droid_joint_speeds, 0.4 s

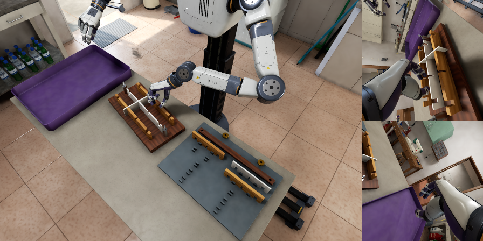R joints 43 98 -58 130 39 -25 31, 485 -365 287, 45 -15 -88, 79 53 31, 37, tips 15 21 124, 24 72 125, 6 73 125, -10 40 66, -21 39 60. L joints 45 44 -73 120 33 -51 -9, 478 59 130, 47 8 -88, -20 98 -2, 26, tips 15 -26 124, 24 -67 125, 6 -68 126, -10 -40 65, -22 -39 59. Torso joints 844. Base. Camera 907 588 905, -44 -40 -80, -66 75 -1

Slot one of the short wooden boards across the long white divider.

[0.00, 0.00, 0.00, 0.00, 0.00, -0.01, 0.00, 0.61, 0.000, 0.000, 0.000, 0.000, 0.000, 0.000, 0.000, 0.000, 0.000, 0.000, 0.000, 0.000, 0.000, 0.000, 0.000, -0.26, 0.51, 0.27, 0.15, -0.19, 0.03, 0.42, 0.73, 0.000, 0.000, 0.000, 0.000, 0.000, 0.000, 0.000, 0.000, 0.000, 0.000, 0.000, 0.003, 0.000, 0.000, 0.000, 0.000, 0.000, 0.000, 0.000]
